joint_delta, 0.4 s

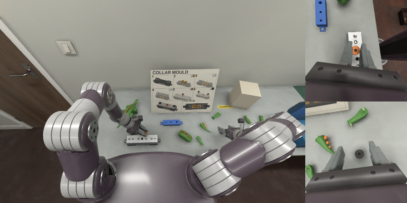R joints 65 61 39 71 98 39 15, 365 -507 65, 65 7 -75, 9 -100 -1, 64. L joints -2 32 67 74 70 44 10, 326 33 124, -17 -64 -75, -97 24 1, 22. Torso joints 835. Base. Camera 14 -4 920, 57 -2 -82, -3 -100 0

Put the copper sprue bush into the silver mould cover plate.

R500501499499500499501500 L544547513471477488458479 B500500500
